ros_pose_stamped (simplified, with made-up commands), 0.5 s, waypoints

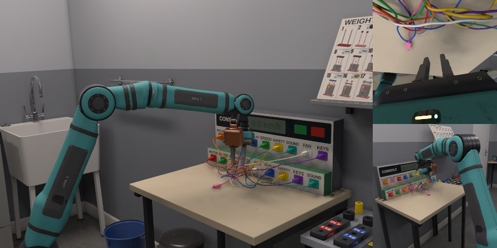R 807 -133 109, -21 -23 -95, 71 -71 1, 27. Camera 67 -1405 531, 38 91 -18, 92 -39 -4
pose: {position: {x: 0.8073, y: -0.1327, z: 0.1094}, orientation: {x: 0.912, y: 0.378, z: -0.144, w: 0.064}}
gripper: {position: 0.0267}

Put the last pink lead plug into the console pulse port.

pose: {position: {x: 0.7598, y: -0.0688, z: 0.0500}, orientation: {x: 0.988, y: 0.108, z: -0.111, w: 0.010}}
